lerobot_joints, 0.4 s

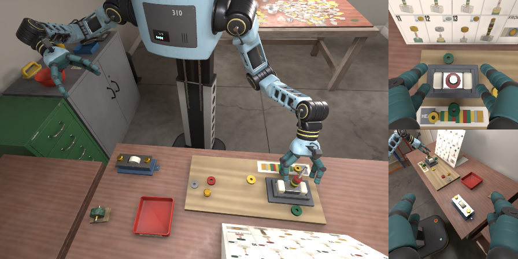R joints -15 61 30 126 -65 77 -129, 389 -235 383, 24 80 -55, 92 -37 -12, 112, tips 19 -66 131, 19 66 131, -19 66 131, -19 -66 131. L joints -16 19 44 109 -142 76 -110, 385 543 147, 55 12 -82, 22 -97 0, 80, tips 19 49 132, 19 -47 132, -19 -47 131, -19 47 131. Torso joints 817. Base. Camera 784 346 775, -59 -26 -76, -34 94 -6
{"right_j1.pos": -15.0, "right_j2.pos": 61.1, "right_j3.pos": 29.6, "right_j4.pos": 125.6, "right_j5.pos": -64.6, "right_j6.pos": 77.3, "right_j7.pos": -128.8, "right_grip.pos": 100, "right_thumb_x.pos": 18.6, "right_thumb_y.pos": -65.8, "right_thumb_z.pos": 131.2, "right_index_x.pos": 18.6, "right_index_y.pos": 65.7, "right_index_z.pos": 131.2, "right_middle_x.pos": -18.6, "right_middle_y.pos": 65.7, "right_middle_z.pos": 131.2, "right_ring_x.pos": -18.6, "right_ring_y.pos": -65.7, "right_ring_z.pos": 131.2, "left_j1.pos": -15.9, "left_j2.pos": 18.8, "left_j3.pos": 44.3, "left_j4.pos": 109.3, "left_j5.pos": -142.3, "left_j6.pos": 76.0, "left_j7.pos": -109.7, "left_grip.pos": 72, "left_thumb_x.pos": 18.6, "left_thumb_y.pos": 49.2, "left_thumb_z.pos": 131.6, "left_index_x.pos": 18.6, "left_index_y.pos": -47.2, "left_index_z.pos": 131.6, "left_middle_x.pos": -18.6, "left_middle_y.pos": -46.9, "left_middle_z.pos": 131.3, "left_ring_x.pos": -18.6, "left_ring_y.pos": 46.9, "left_ring_z.pos": 131.1, "t1.pos": 817.3, "forward.pos": 0.0, "left.pos": 0.0, "turn_left.pos": 0.0}

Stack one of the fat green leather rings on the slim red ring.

{"right_j1.pos": -14.8, "right_j2.pos": 61.2, "right_j3.pos": 29.4, "right_j4.pos": 125.5, "right_j5.pos": -64.6, "right_j6.pos": 77.1, "right_j7.pos": -128.8, "right_grip.pos": 100, "right_thumb_x.pos": 18.6, "right_thumb_y.pos": -65.8, "right_thumb_z.pos": 131.2, "right_index_x.pos": 18.6, "right_index_y.pos": 65.7, "right_index_z.pos": 131.2, "right_middle_x.pos": -18.6, "right_middle_y.pos": 65.7, "right_middle_z.pos": 131.2, "right_ring_x.pos": -18.6, "right_ring_y.pos": -65.7, "right_ring_z.pos": 131.2, "left_j1.pos": -25.5, "left_j2.pos": 9.7, "left_j3.pos": 47.5, "left_j4.pos": 112.1, "left_j5.pos": -140.3, "left_j6.pos": 70.0, "left_j7.pos": -116.8, "left_grip.pos": 77, "left_thumb_x.pos": 18.6, "left_thumb_y.pos": 51.4, "left_thumb_z.pos": 131.4, "left_index_x.pos": 18.6, "left_index_y.pos": -51.3, "left_index_z.pos": 131.1, "left_middle_x.pos": -18.6, "left_middle_y.pos": -51.3, "left_middle_z.pos": 130.3, "left_ring_x.pos": -18.6, "left_ring_y.pos": 51.2, "left_ring_z.pos": 130.6, "t1.pos": 817.5, "forward.pos": -0.1, "left.pos": 0.1, "turn_left.pos": 0.0}
